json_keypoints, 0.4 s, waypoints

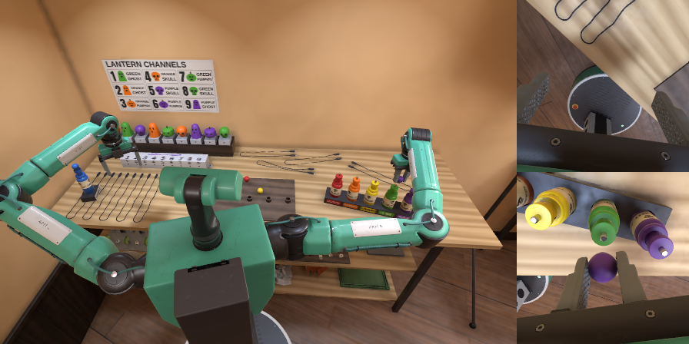R 299 -806 214, 0 1 -100, -13 -99 -1, 28. L 557 308 303, 0 0 -100, 29 -96 0, 110. Base. Camera -415 -48 1010, 74 -15 -65, -22 -97 -2
{"right": {"points": [299.3, -807.9, 333.9, 302.0, -782.3, 214.2, 295.8, -830.2, 213.6]}, "left": {"points": [557.5, 308.3, 422.9, 576.6, 245.8, 303.2, 538.3, 370.0, 302.7]}, "base": [0.0, 0.0, 0.000]}

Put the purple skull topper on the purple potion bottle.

{"right": {"points": [274.0, -878.0, 321.1, 275.4, -867.8, 201.1, 271.2, -888.1, 201.1]}, "left": {"points": [557.8, 308.1, 423.0, 576.9, 245.5, 303.3, 538.5, 369.7, 302.8]}, "base": [-0.1, 0.0, 0.000]}
